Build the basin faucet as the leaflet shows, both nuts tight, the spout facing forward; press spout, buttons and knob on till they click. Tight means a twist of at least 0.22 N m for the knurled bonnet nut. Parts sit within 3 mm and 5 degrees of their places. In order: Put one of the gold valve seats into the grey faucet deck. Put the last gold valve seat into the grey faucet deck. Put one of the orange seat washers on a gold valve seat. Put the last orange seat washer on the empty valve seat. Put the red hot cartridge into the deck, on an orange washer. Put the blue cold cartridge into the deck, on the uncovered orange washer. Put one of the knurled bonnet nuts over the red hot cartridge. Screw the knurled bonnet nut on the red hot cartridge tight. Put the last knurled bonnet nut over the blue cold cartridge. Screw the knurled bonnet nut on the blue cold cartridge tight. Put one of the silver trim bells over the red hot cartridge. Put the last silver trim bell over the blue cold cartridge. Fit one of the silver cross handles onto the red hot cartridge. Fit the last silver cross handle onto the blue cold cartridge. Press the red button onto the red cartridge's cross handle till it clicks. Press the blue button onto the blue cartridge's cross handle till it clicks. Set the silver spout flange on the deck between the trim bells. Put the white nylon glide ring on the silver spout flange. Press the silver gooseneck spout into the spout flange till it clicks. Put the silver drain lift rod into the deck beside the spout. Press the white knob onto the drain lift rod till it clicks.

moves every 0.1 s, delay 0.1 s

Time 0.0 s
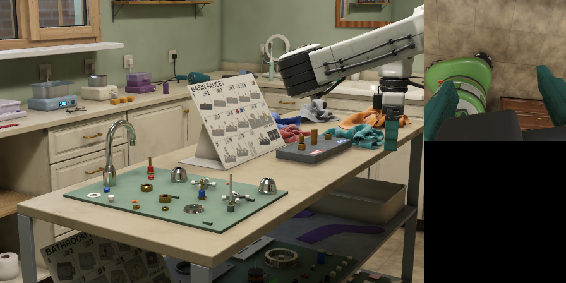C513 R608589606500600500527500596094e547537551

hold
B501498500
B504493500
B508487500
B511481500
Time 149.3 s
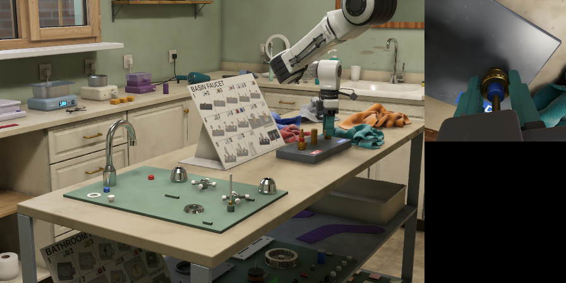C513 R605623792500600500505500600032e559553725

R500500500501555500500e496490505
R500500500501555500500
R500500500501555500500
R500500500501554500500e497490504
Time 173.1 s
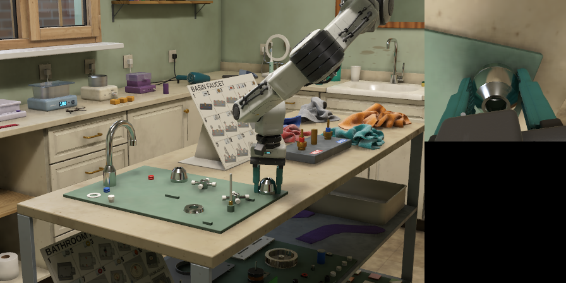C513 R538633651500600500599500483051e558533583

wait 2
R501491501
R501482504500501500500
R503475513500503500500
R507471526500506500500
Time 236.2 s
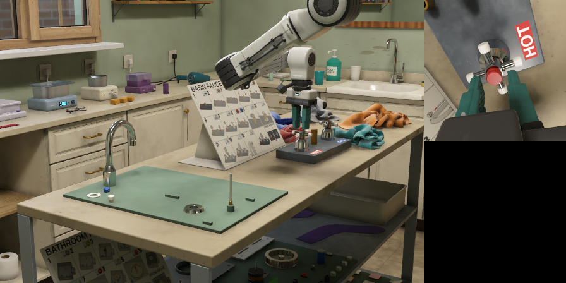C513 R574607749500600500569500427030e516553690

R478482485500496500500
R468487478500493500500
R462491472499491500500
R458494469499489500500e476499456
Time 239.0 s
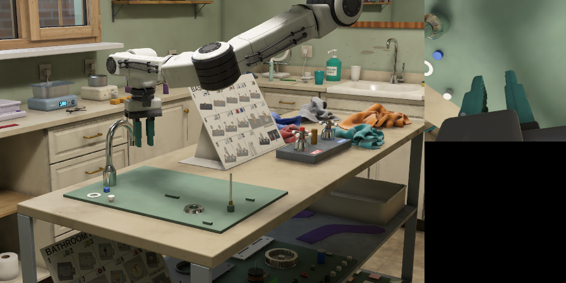C513 R449603661500600500590500544025e502540598

R456517478499487501500
R461525483499488501500
R468531490500488501500
R479536495500490501500
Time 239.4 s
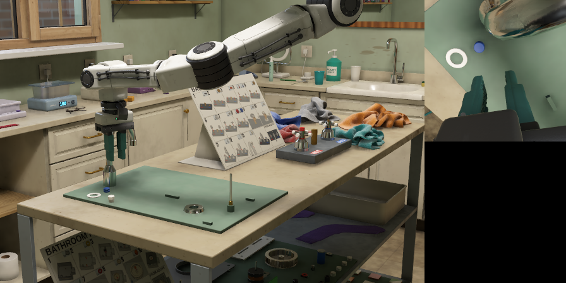C513 R431612652501600500580500560025e499540605

R489536499500492501500
R495528501500494501500
R498519502
R500510501
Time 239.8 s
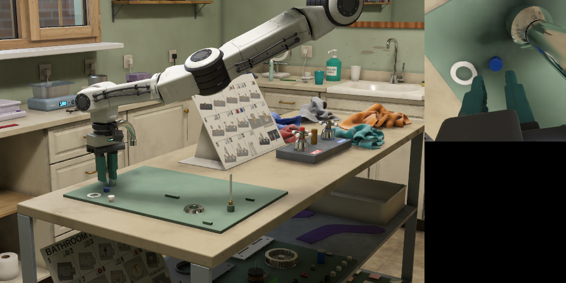C513 R426625651500600500572500569025e497545614

R501503501500499500500
hold
hold
R500500500
hold
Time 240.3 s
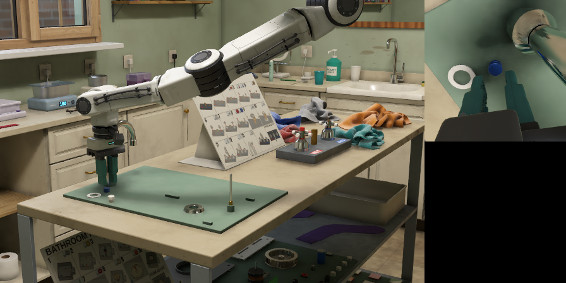C513 R426627652500600500572500570025e497546616

R499503502
R497509506
R497512507
R498510503
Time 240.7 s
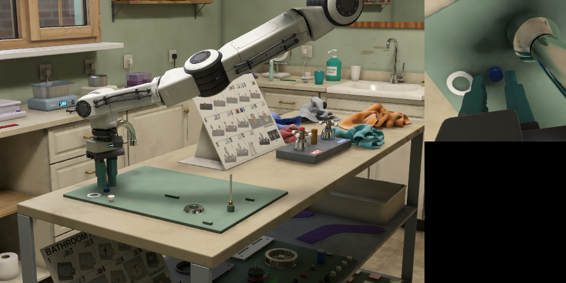C513 R426629653501600500572499569025e497546618

R499507500
R500505500
hold
R501501500
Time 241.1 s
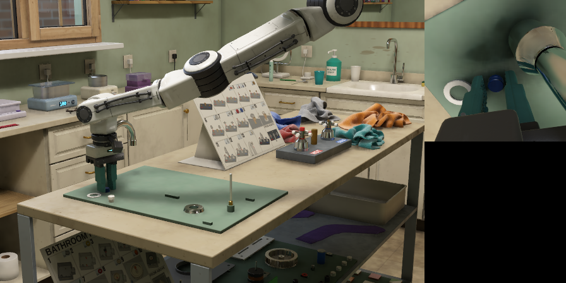C513 R425632654500600500572500570025e497547621

R500500500500500500484
R500500500
hold
hold
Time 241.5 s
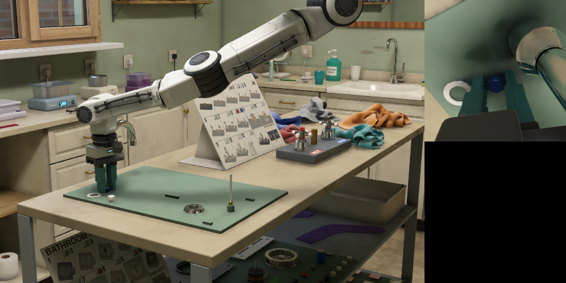C513 R425633654500600500572500570024e497547622

hold
hold
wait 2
R501490500
R501479500500501500500e498491487
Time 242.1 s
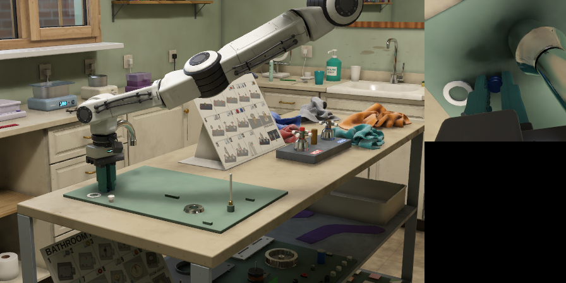C513 R425633654500600500572500570017e497547622

R502469500500502500500e498486482
R504462503500503500500
R510455506500505500500
R518453510500507499500
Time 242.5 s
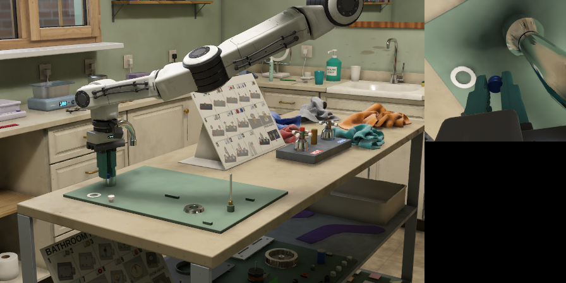C513 R426620654500600500574500568017e496542614

R528459517500508499500
R536468523500510499500e504492483
R541478527500511499500e503496488
R543485530500512499500e503501494
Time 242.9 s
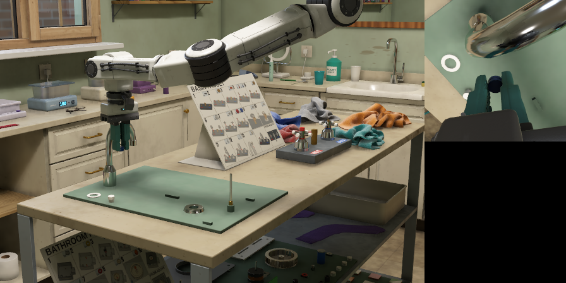C513 R437603661499600500581501558017e498538605

R545492532500512499500e502504499
R546495533500512499500e501505503
R546497533500512499500e500506506
R545498534501512499500e498506510
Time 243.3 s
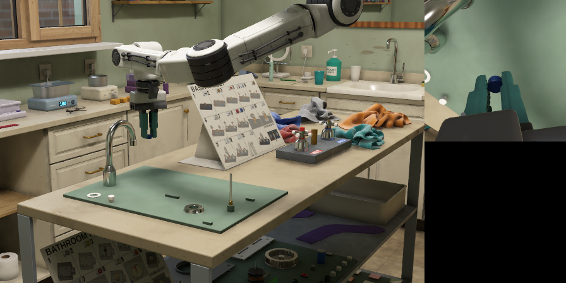C513 R456598674500600499590501543017e499539603

R544499534500511499500
R544500534500511500500
R544500534500512500500
R544501533500512499500
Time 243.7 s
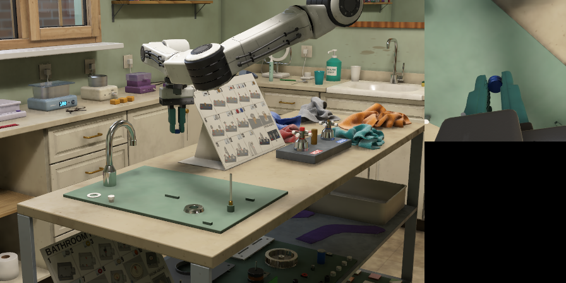C513 R475598689500600500596500527017e498542609

R544501533500512499500e494504527
R544500534500512500500e494504530
R544500535501511500500e494503534
R543501534501511499500e496505536
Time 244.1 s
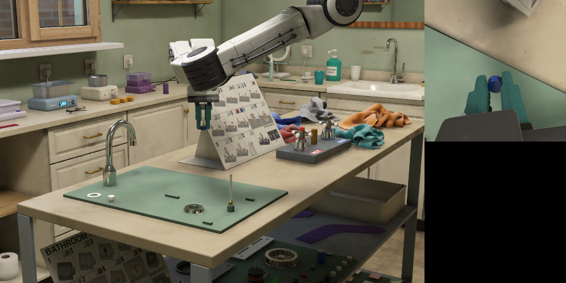C513 R495598703500600499600500509017e495544621

R543500534500512499500
R543500534500512500500
R543500534500512500500
R543500534500511500500
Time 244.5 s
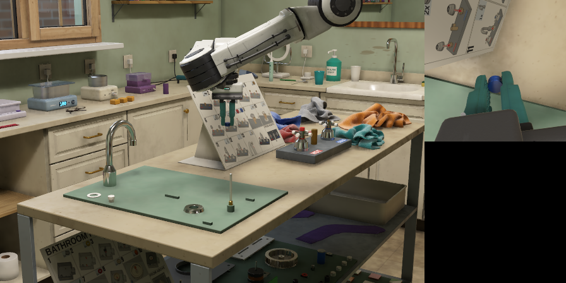C513 R513598718500600500600500491017e494546638

R543500535501511500500
R543500535501512500500e508499548
R543500534500512500500e510496549
R542499534500511500500
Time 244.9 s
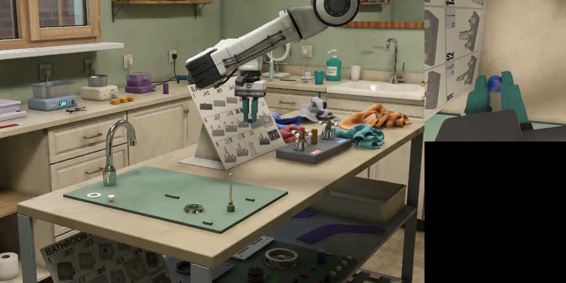C513 R532599733500600500596500474017e496547659

R543499534501511499500
R543499534501512499500
R543499535501512500500
R542499535501511500500e526492547
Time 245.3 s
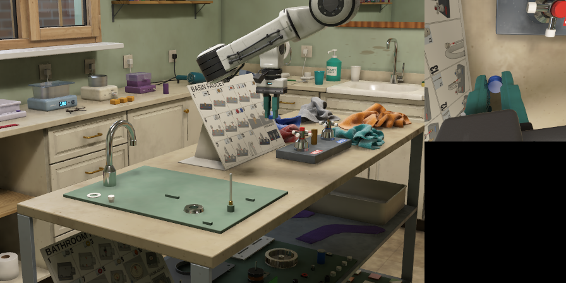C513 R551598748501600500590499457017e504546680

R542499535500511500500
R542499535500512500500
R543500534501512500500
R542500534501512500500
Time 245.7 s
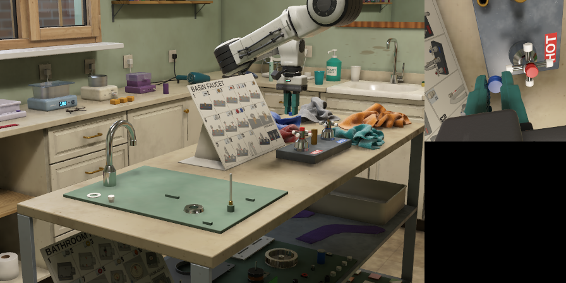C513 R569598764500600499582499442017e517543700

R542500535501512500500
R542500535501511500500e541487533
R542501534501510500500
R541503534501509500500
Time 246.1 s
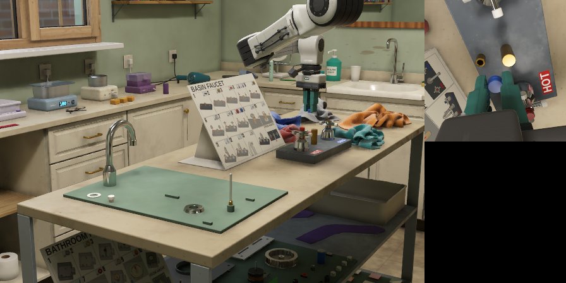C513 R588599778500600499570499429017e535539716

R536507529501508500500
R530510524501506500500
R519512516501504500500
R509512509
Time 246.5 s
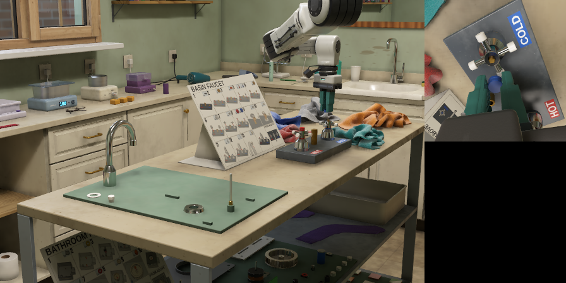C513 R604601791500600499561499421017e555535725

R502508504501501500500
hold
hold
hold
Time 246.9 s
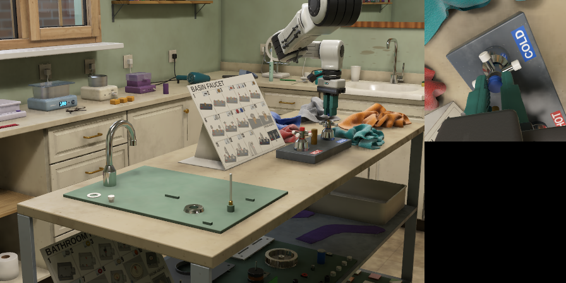C513 R606605793500600500559500419017e560536726

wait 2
R499501499
R497503498
R497504497
R497503497
R498503498
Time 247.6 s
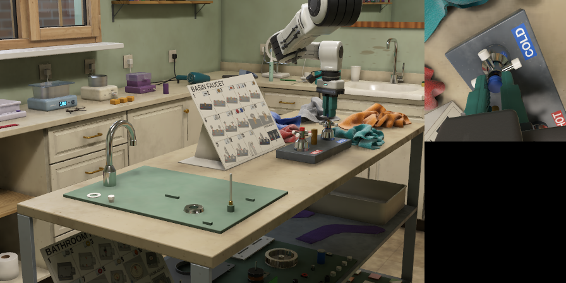C513 R606606793500600500559500419017e558537726

R499504499
R500504500
R500503500
R500502500
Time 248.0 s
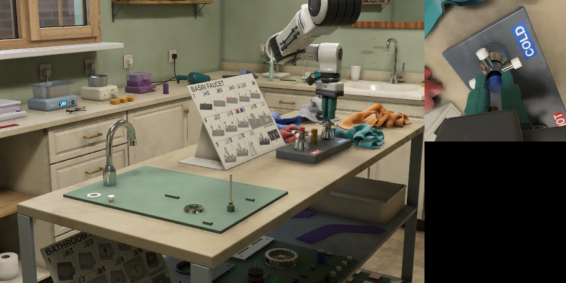C513 R605608792500600500559500419017e558538725

R500502500
R500503500
R500503500
R500503500
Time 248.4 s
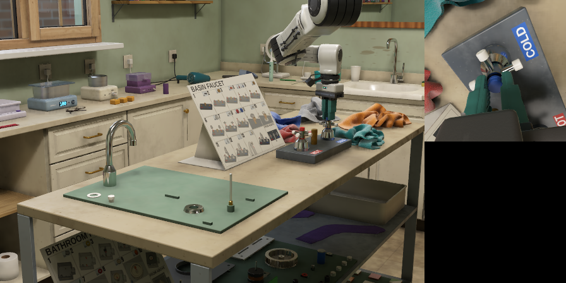C513 R605609792500600500559500419017e558538725

R500503500
R500504500
R500506500
R500507500
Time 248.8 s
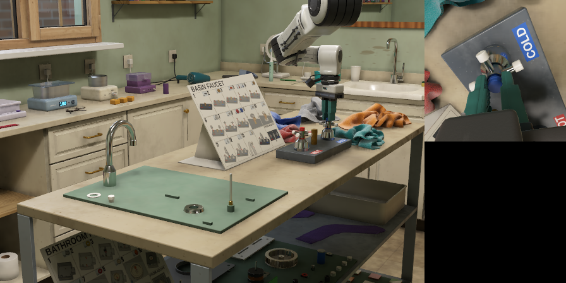C513 R605609792500600500559500419017e559538725

R499507499
R499509499
R500500500
hold
hold
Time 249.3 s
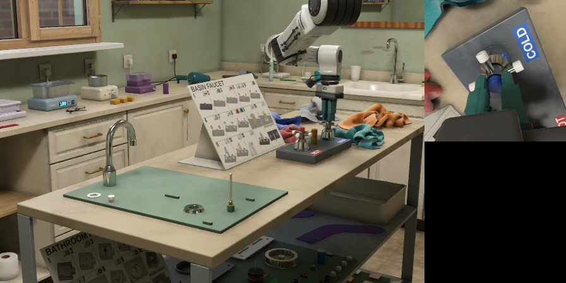C513 R605610792500600500559500419017e559539725

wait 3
R500499500
hold
R500498499
hold
hold
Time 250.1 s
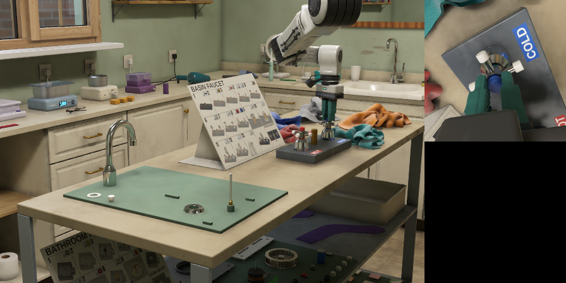C513 R605610792500600500559500419017e559539725

R500499500
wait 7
R500500500500500500512
hold
hold
hold
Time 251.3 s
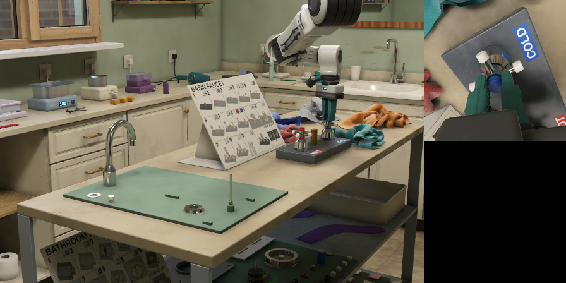C513 R605610792500600500559500419017e559539725

hold
hold
hold
hold
R499491499500500500537
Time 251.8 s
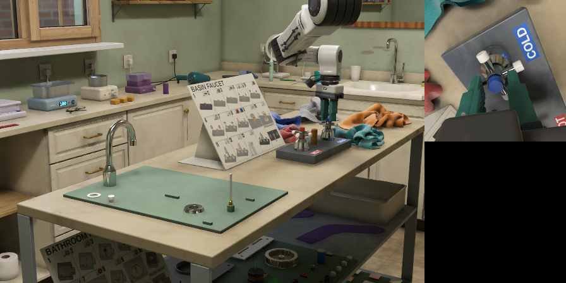C513 R605610792500600500559500419029e559539725

R498482496
R491479489500498500500
R484481480500497500500
R476486471500495500500
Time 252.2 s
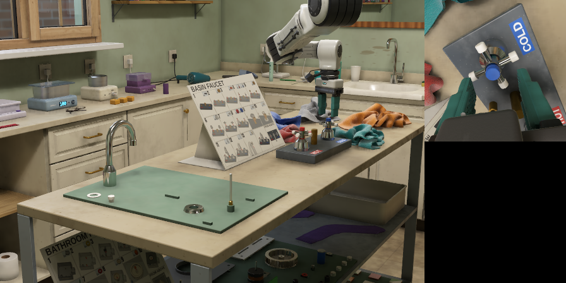C513 R603604790500600500560500420056e554537724

R471492463499493500500e454508477
R468496458499492500500
R467499457499491500500
R468501456499490500500
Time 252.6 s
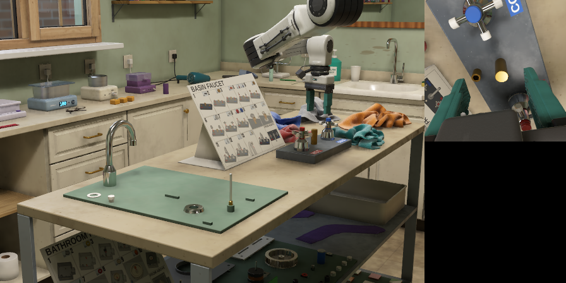C513 R591599775500600501567501426066e535541715

R468502456499489500500
R468503456499489500500e465512461
R468504456499489500500e468510459
R468504456499489500500e471511456
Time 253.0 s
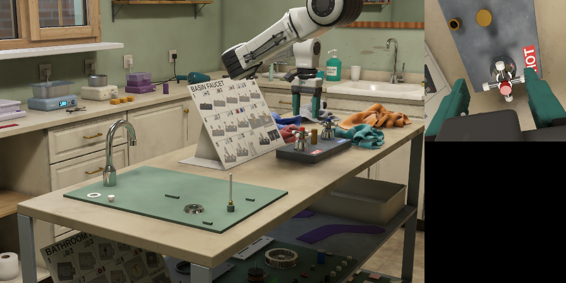C513 R577600757500600501578501438066e518547698

R469504456499489500500e474512453
R469505455499489500500e476511450
R469505455499489500500e478508448
R470505456499489500500
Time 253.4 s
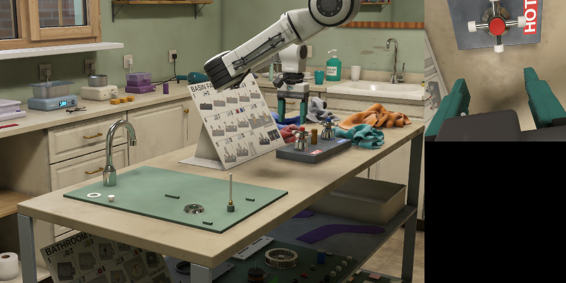C513 R563602738500600501587501451066e507552678

R470505456499490500500
R469505455499490500500
R470505455499489500500
R470505456499489500500e494497439
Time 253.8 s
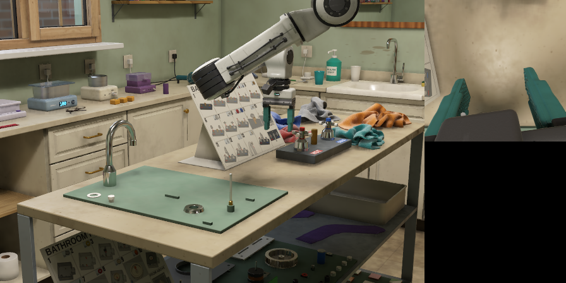C513 R550604718500600500594500465066e500555653

R470506456499489500500e496493438
R470506455500489500500
R471506455500489500500
R471505455499490500500
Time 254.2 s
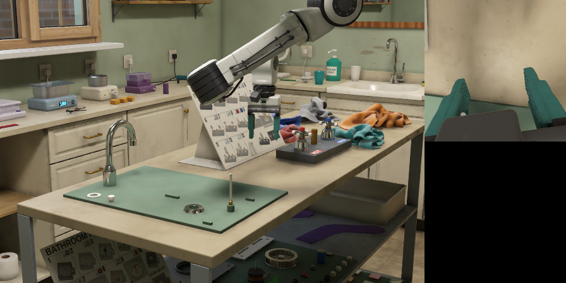C513 R537606699500600501598500482066e499553625

R471506456499490500500
R471506455500489500500
R471506455500489500500
R472506455499489500500
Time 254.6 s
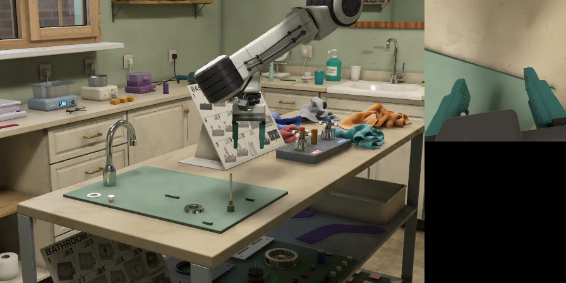C513 R525609680500600500600500498066e506547599

R472507455499489500500
R472507454500490500500
R472507454500490500500e528482463
R473508454500489500500e527483469
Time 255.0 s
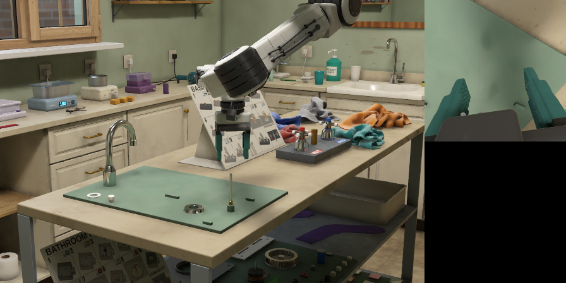C513 R512612660500600500599500514066e518540578

R473508454500489501500
R474509454500489501500
R475510454499490500500
R475512455499490500500
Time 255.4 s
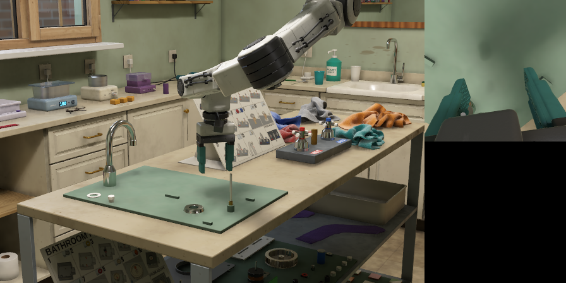C513 R501616640500600500595500530066e530534566

R477513456500491500500
R481515461500492500500
R485517469500494500500
R490517480500496501500
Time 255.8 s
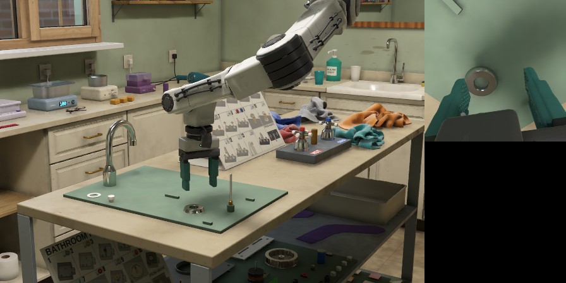C513 R491622621501600500590499543066e538533560

R495514490500497501500
R499508496
hold
R500500500
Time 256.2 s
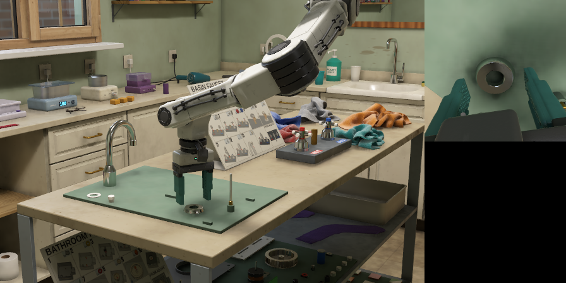C513 R488628615500600500588500547066e541536560

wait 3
R500501500
R500503499
R500504499
R501505499
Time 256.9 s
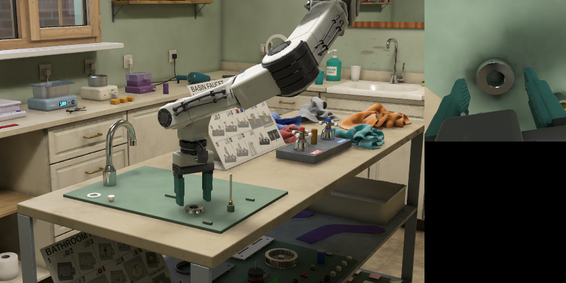C513 R488629615500600500589500547066e541537561

R501505499
R500505499
R500505500
R500505500
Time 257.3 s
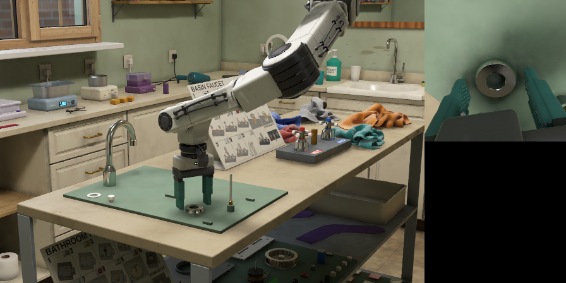C513 R488631614500600500588500547066e541538561

R500505500
R500505500
R501505500
R501505500
